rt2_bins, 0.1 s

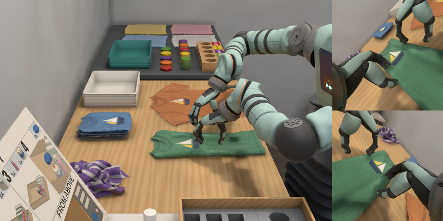R 426 -217 55, -2 16 -99, 99 12 0, 44, tips 13 11 104, 18 67 105, 3 68 105. L 445 -103 53, -7 -14 -99, -89 45 0, 43, tips 12 -11 104, 18 -67 105, 3 -67 105. Base. Camera 838 1027 662, -20 -90 -40, -98 22 0

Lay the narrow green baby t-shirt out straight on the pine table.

0 129 134 128 128 128 130 117 128 128 128 128 128 128 128 128 128 129 134 128 128 128 130 117 128 128 128 128 128 128 128 128 128 128 124 127
